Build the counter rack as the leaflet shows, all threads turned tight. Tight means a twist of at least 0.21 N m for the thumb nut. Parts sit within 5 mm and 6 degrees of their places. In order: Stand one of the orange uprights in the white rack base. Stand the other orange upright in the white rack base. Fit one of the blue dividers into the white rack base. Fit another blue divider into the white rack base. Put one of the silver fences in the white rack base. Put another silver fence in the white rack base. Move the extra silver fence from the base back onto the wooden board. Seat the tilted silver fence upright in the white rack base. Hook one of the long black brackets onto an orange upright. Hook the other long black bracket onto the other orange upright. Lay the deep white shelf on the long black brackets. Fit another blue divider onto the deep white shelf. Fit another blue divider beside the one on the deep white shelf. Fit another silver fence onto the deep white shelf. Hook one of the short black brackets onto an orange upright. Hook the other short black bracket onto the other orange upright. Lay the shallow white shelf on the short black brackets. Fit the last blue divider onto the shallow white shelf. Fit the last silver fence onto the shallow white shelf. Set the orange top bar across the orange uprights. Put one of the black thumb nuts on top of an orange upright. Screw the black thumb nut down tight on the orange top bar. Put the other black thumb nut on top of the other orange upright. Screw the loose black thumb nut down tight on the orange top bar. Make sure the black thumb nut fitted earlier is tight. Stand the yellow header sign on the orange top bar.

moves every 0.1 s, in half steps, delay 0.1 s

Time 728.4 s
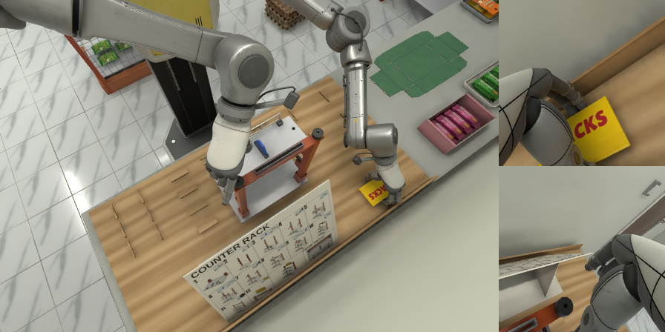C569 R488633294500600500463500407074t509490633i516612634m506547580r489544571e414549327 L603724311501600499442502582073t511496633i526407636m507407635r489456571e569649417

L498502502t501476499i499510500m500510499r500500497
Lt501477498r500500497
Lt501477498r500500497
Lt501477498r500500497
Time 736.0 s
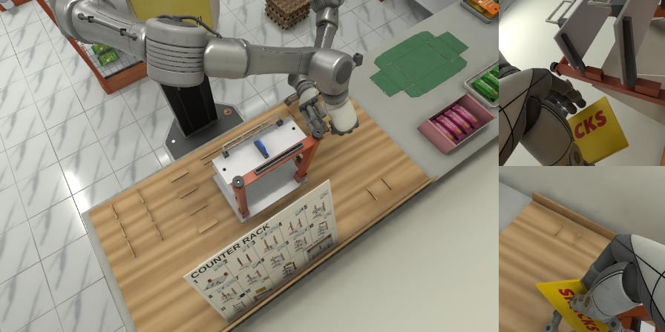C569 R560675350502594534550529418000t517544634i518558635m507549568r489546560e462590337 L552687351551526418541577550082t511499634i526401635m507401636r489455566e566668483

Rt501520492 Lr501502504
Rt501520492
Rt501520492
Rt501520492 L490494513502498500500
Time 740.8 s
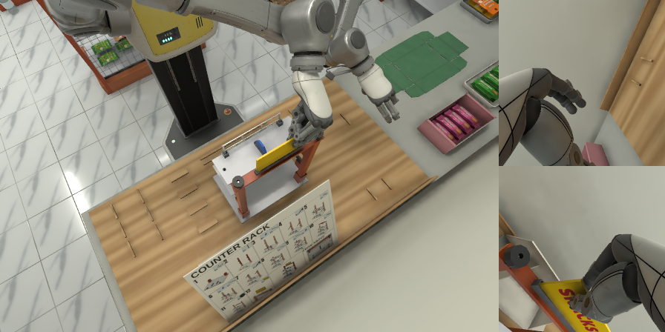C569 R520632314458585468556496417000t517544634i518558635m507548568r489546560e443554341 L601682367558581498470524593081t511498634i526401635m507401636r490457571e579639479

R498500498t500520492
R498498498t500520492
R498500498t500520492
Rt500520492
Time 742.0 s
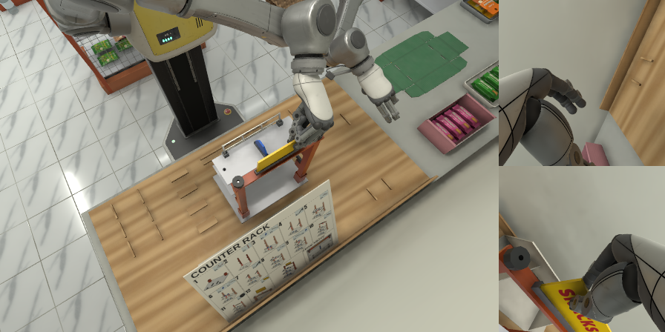C569 R520633313458585468556496417000t517542634i517559636m507548568r489546560e444555341 L601682367558581498470524593081t511498634i526401635m507401636r490457571e579639479

R496498500t500499500i500501500
Rt500497500i500503500
Rt499493500i499508500m500500502r500499504
Rt499490500i499511500m500499508r500497507
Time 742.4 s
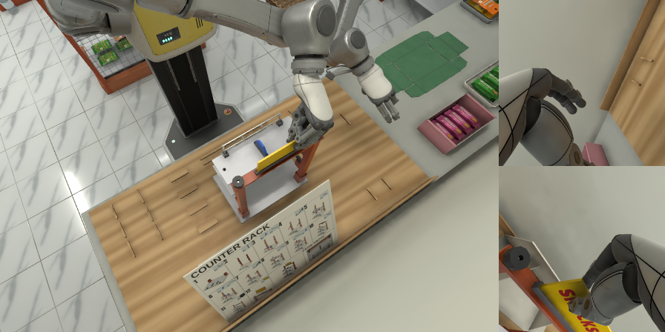C569 R520633313458585468556496417000t517540634i518561635m507548568r489546560e444555340 L601682367558581498470524593081t511498634i526401635m507401636r490457571e579639479

Rt499491500m500500506r500497507
Ri499505500m500497506r500499506
Rm500499504r500500505
Rm500499504
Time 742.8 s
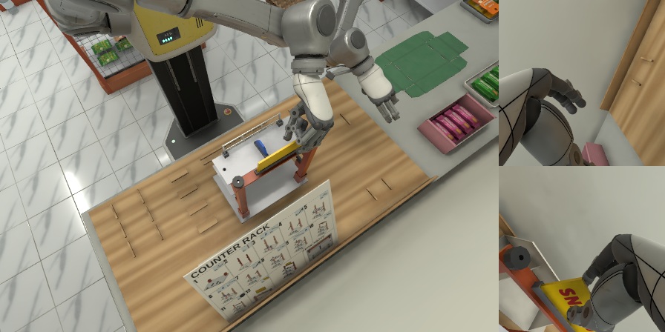C569 R520633313458585468556496417013t515530634i517571635m507546575r489543568e444555341 L601682367558581498470524593081t511498634i526401635m507401636r490457571e579639479

Rm500501504
Rm500500502
Rm500501502
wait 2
R496480502
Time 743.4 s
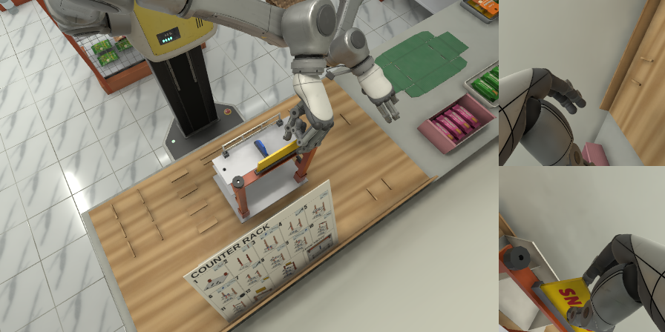C569 R520633313458585468556496417014t515530634i516572635m507547580r489544571e444555341 L601682367558581498470524593081t511498634i526401635m507401636r490457571e579639479

R496460502
R491442505
R487434509
R483436512
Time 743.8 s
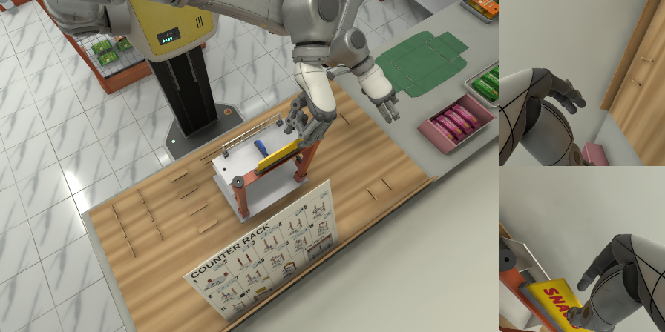C569 R520626313458585468556496417014t515530634i516572635m507547580r489544571e441552341 L601682367558581498470524593081t511498634i526401635m507401636r490457571e579639479

R483446512498500500500e484476514
R487470509e493486511
Re502498504
R496498502
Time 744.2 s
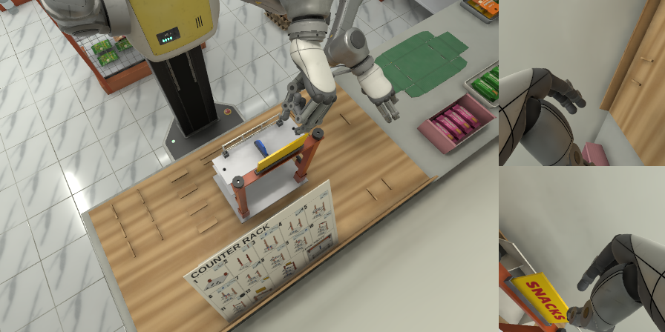C569 R517615315458585467556495417014t515530634i516572635m507547580r489544571e437547344 L601682367558581498470524593081t511498634i526401635m507401636r490457571e579639479

hold
hold
B495493500
B486482500
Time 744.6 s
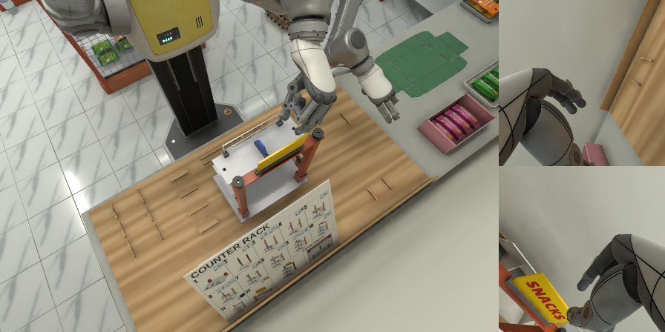C569 R517615315458585467556495417014t515530634i516572635m507547580r489544571e437546344 L601682367558581498470524593081t511498634i526401635m507401636r490457571e579639479

B476470500
B469461500
B465455500
B465454500
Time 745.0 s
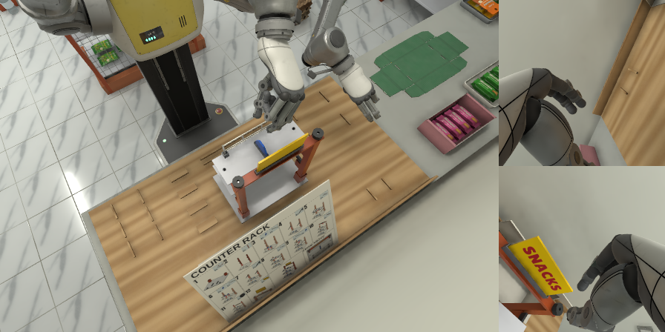C569 R503615317458584467556495417014t515530634i516572635m507547580r489544571e422546345 L587682369558581498470524593081t511498634i526401635m507401636r490457571e565639480

B468458500
B474466500
B482477500
B491490500
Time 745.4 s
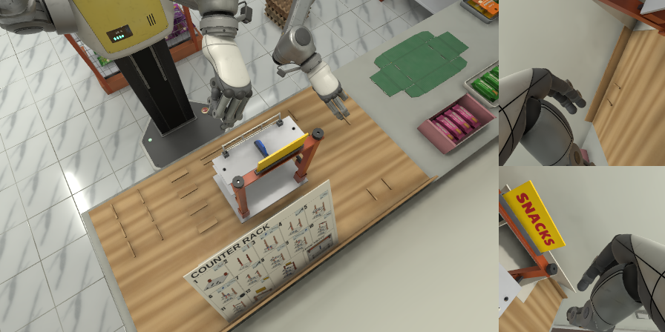C569 R479615319458585467556495417014t515530634i516572635m507547580r489544571e401547347 L562681371558581498471524593081t511498634i526401635m507401636r490457571e543639482

hold
hold
hold
hold
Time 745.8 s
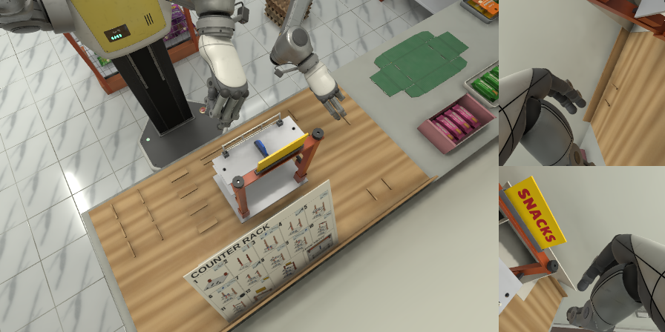C569 R478616319458584467556495417014t515530634i516572635m507547580r489544571e398547348 L561682371558581498470524593081t511498634i526401635m507401636r490457571e539639483

hold
hold
hold
hold
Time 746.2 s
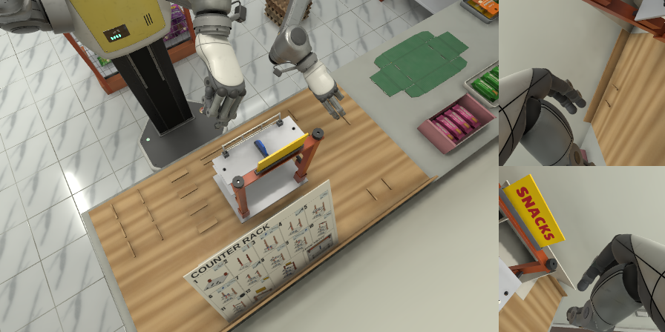C569 R477615319458585467556495417014t515530634i516572635m507547580r489544571e397546348 L561681371558581498471524593081t511498634i526401635m507401636r490457571e539639483

hold
hold
Rt500502500i500504500
Rt503517499i499520501m499501514r500499505
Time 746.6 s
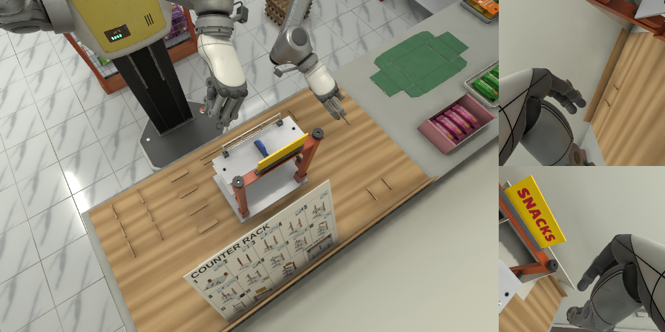C569 R478615319458584467556495417014t515530634i516572635m507547580r489544571e398546348 L561682371558581498470524593081t511498634i526401635m507401636r490457571e539639483

Rt508544490i502552492m497525546r499506532
Rt513563474i508565480m496579551r495548557
Rt512555471i511557472m496611516r487596540
Ri509530481m501588487r490598506
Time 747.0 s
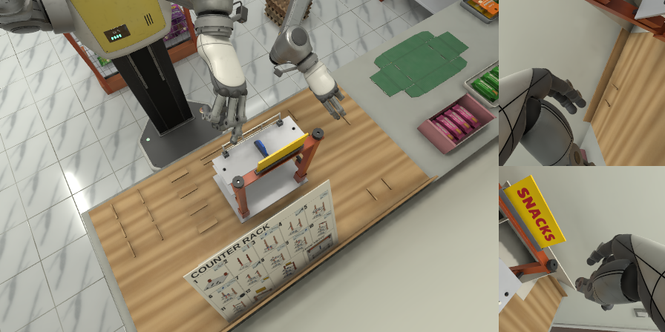C569 R478615319458585467556495417011t522569627i518620629m504573628r487550607e398546348 L561682371558581498470524593081t511498634i526401635m507401636r490457571e539639483

Ri506511491r498566477
Rt501506494i503503496m502511490r502516490
Rt500498501i502495505m500484511r503496503
Rt499496499i502485512m500422518r504454520
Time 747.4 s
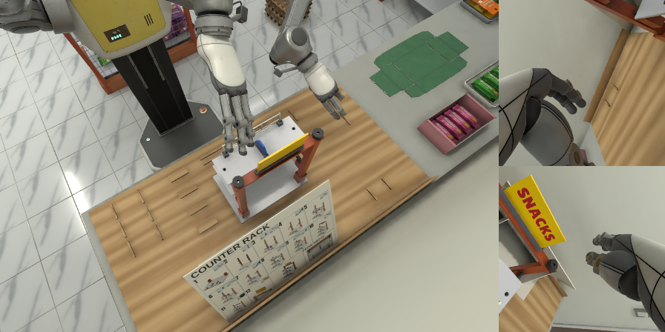C569 R478615319458585467556495417038t530602604i528650610m505661615r479650611e398546348 L561682371558581498470524593081t511498634i526401635m507401636r490457571e539639483

Rt498487501i503478517m501387482r508406497
Rt498487499i502476515m501409442r509404449
Rt498488499i501484509m501459442r506442434
Rt499493498i500489505
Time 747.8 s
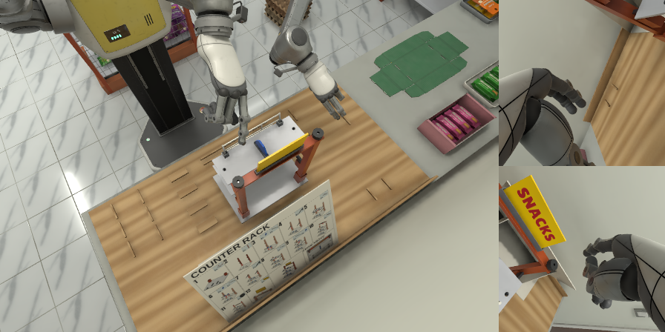C569 R478615319458585467556495417000t528591603i531626628m506544588r489542592e398546348 L561682371558581498470524593081t511498634i526401635m507401636r490457571e539639483

Rt500497498m500500493r500501486
Rt500498500m500500497r500500496
R491500511500500498500t500499500
R478502530499498492500t500499501m501500497r500500499
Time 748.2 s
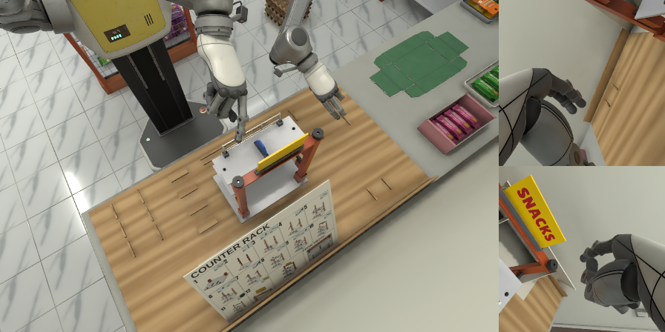C569 R478615319458585467556495417000t527586601i531619631m505543575r490540564e398546348 L561682371558581498470524593081t511498634i526401635m507401636r490457571e539639483

R474512549498498484500
R479536562499496476500
R490558567500494468500
R501576564500494466500m500500497e513514493
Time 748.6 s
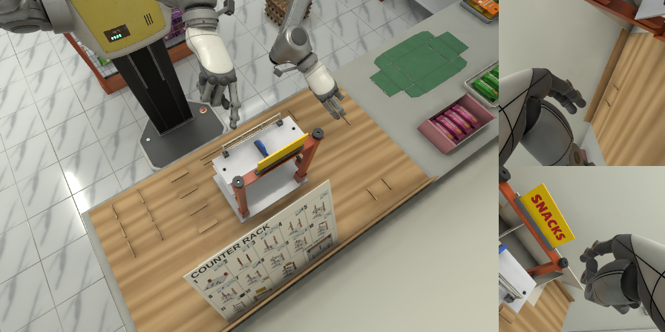C569 R474621330471589465557486419000t527586601i531619631m506543574r490540564e393544348 L561681371558581498470524593081t511498634i526401635m507401636r490457571e539639483

R507584561500494464500
R511588560498494464500
R510588555498496464500
R508588549500496464500m500500497
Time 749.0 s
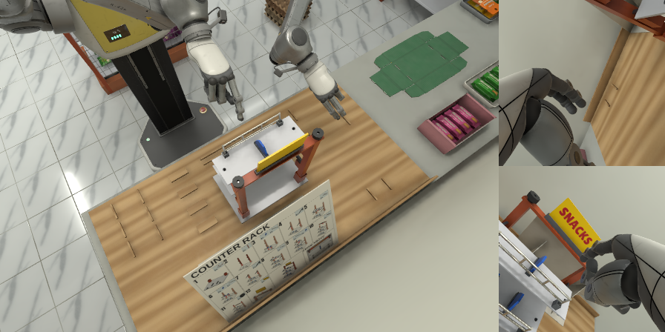C569 R478639343497592462555470422000t527586601i531619631m506543573r490540564e398548346 L561682371558581498470524593081t511498634i526401635m507401636r490457571e539639483

R507584541500494466500e554564488
R503576530499494472500e550562490
R500560518500496480500m500500497e538556488
R497546508502498486500e527546489
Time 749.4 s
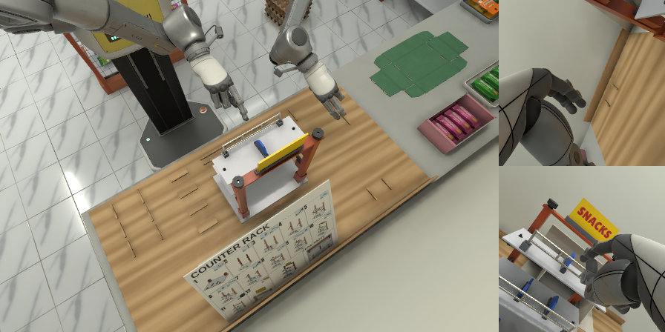C569 R481656351519590462549458424000t527586601i531618631m505543571r490540564e409561344 L561682371558581498470524593081t511498634i526401635m507401636r490457571e539639483

R496530502501500492500
R496514500
hold
hold
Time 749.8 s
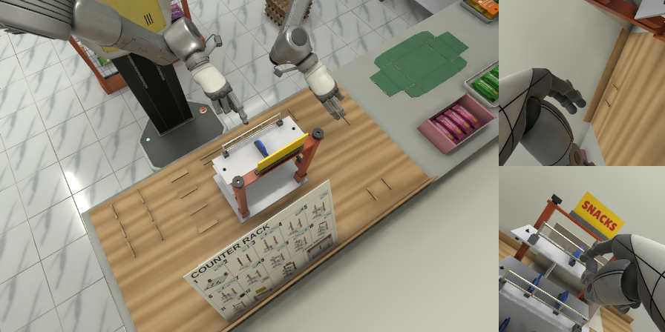C569 R481662351523590462547456424000t527586601i531618631m505543570r490540564e413567342 L561682371558581498470524593081t511498634i526401635m507401636r490457571e539639483

hold
hold
hold
R496496500
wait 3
